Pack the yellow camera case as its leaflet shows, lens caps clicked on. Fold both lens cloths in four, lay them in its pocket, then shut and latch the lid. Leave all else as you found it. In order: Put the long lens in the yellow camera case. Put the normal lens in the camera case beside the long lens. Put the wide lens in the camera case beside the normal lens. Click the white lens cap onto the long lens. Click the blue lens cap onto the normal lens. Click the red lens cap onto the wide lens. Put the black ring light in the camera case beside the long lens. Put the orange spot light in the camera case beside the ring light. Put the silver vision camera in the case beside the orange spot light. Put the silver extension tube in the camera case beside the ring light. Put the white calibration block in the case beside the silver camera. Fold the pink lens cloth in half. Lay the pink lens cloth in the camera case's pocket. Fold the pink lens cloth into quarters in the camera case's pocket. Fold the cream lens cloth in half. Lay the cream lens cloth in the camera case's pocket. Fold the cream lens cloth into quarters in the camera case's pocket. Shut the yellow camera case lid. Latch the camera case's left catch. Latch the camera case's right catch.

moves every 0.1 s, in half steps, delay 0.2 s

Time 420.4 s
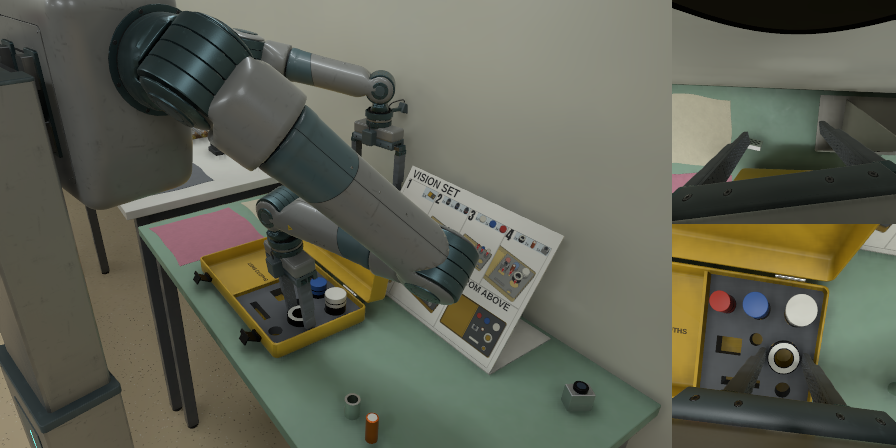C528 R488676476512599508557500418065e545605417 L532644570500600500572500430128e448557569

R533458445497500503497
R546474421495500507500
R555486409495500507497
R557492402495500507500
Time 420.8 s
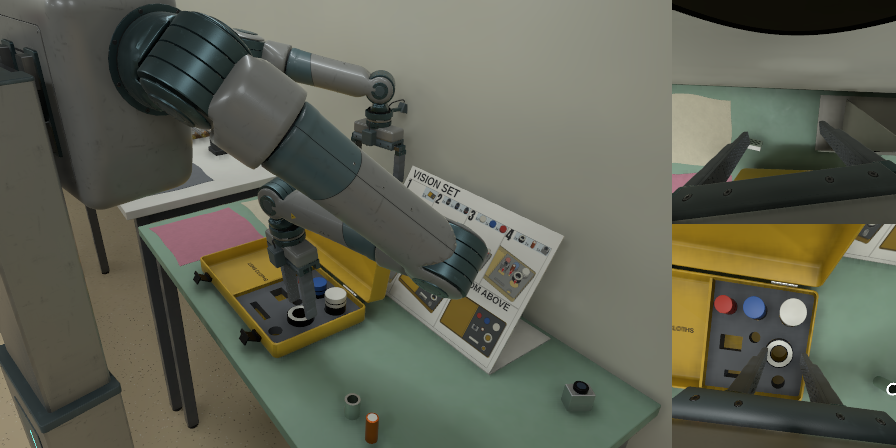C528 R492668472511599507557499418059e550600411 L532644570500600500572500430128e448557569

R557496402495500507497
R557496402495500507500
R559496401494500508497
R557496399494500508500
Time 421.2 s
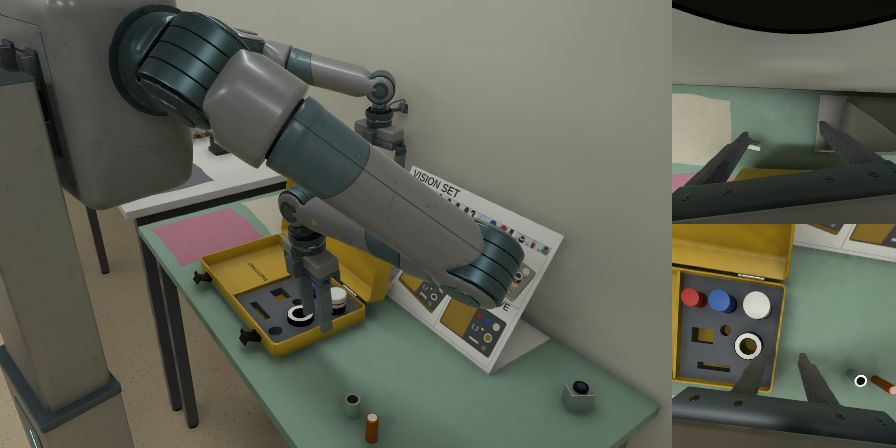C528 R501667457507600504557500418053e556590392 L532644570500600500572500430128e448557569

R554496399494500508500
R552496399495500507500
R548498397497500505496
R545498394498500504500
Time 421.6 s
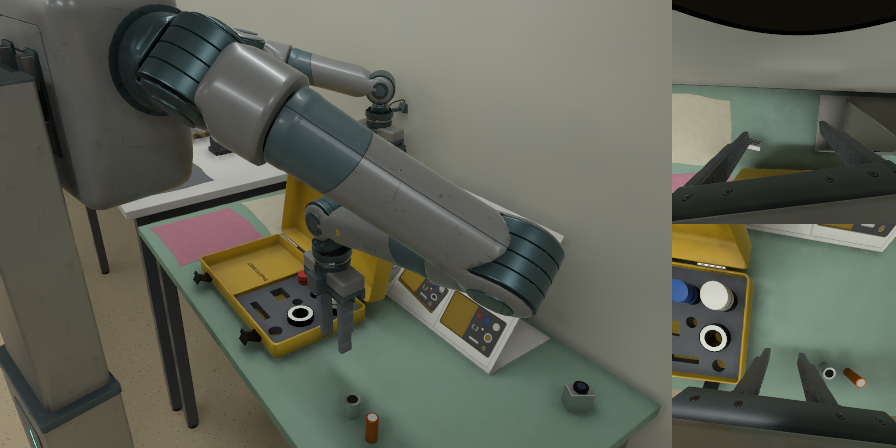C528 R510667441503600501558500418050e558578373 L532644570500600500572500430128e448557569

R541498392
R538496392
R535498391
R531502392
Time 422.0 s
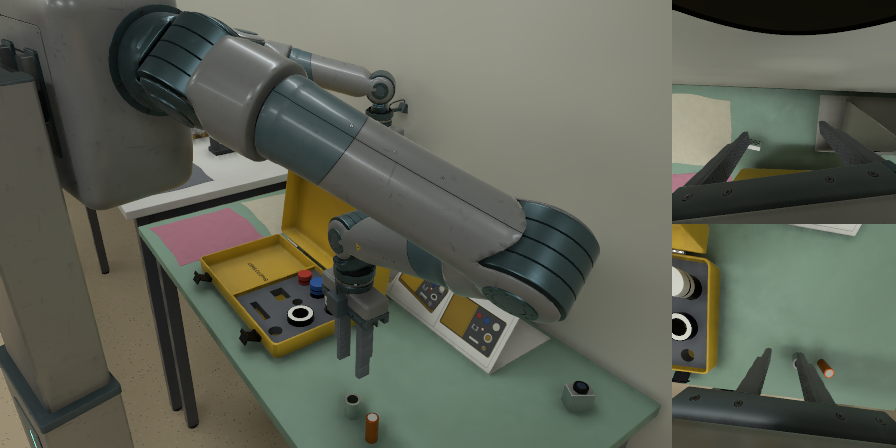C528 R517667427500600500558500418046e557568360 L532644570500600500572500430128e448557569

R529510399500500500497
R519528422
R512544451
R504548476
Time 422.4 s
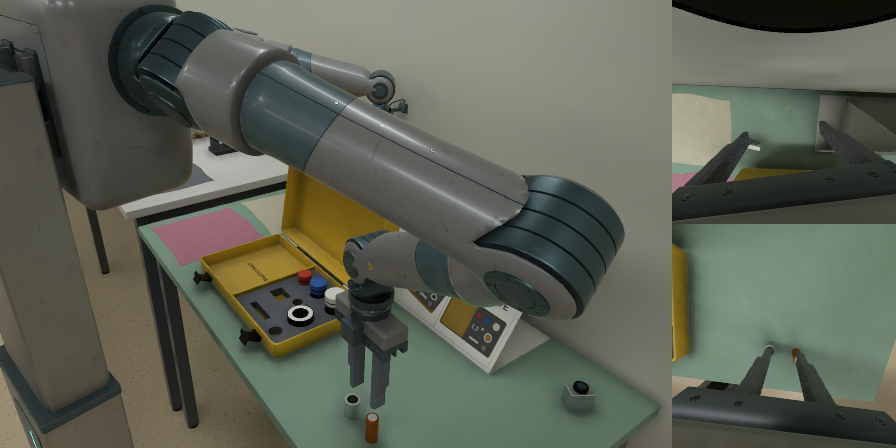C528 R523668409500600500558500418043e551553343 L532644570500600500572500430128e448557569

R500540490
R499524496
hold
hold
